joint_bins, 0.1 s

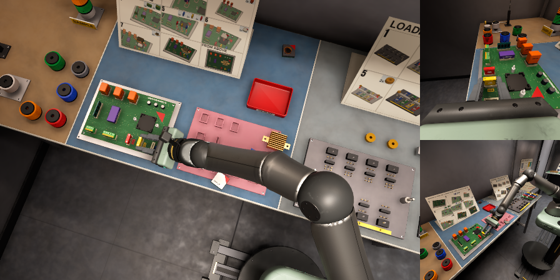R joints -37 55 28 92 124 22 15, 346 668 44, -1 89 -46, 100 2 0, 28. Torso joints 525. Base. Camera 174 403 1048, 23 7 -97, 31 -95 0

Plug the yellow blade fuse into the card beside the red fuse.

128 129 127 128 129 129 127 0 128 128 128 128
